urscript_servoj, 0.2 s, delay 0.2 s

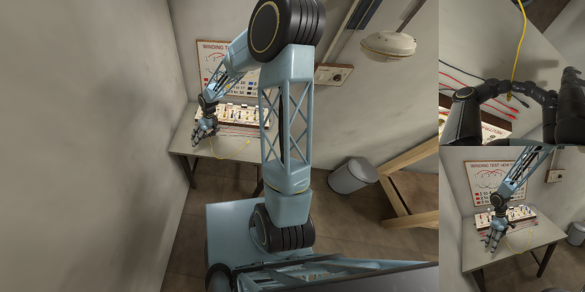R joints -1 33 21 114 -12 35 -82, 624 196 56, -2 7 -100, -34 94 7, 0, tips 0 -12 157, 30 108 170, 0 6 158, -30 95 177. Torso joints 445. Base. Camera 13 195 787, 58 -7 -81, -12 -99 0
servoj([-0.0120, 0.5817, 0.3602, 1.9837, -0.2131, 0.6158, -1.4292])
rq_move(255)
set_thumb([0.000, -0.012, 0.157])
set_index([0.030, 0.108, 0.170])
set_middle([0.000, 0.006, 0.158])
set_ring([-0.030, 0.095, 0.177])
set_torso([0.445])
set_base([0.000, 0.000, 0.0000])

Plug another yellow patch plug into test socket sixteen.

servoj([-0.0148, 0.6194, 0.4450, 1.9510, -0.3032, 0.6658, -1.7024])
set_thumb([0.000, 0.001, 0.149])
set_middle([0.000, -0.014, 0.145])
set_ring([-0.030, 0.096, 0.176])
set_base([0.000, 0.000, 0.0001])
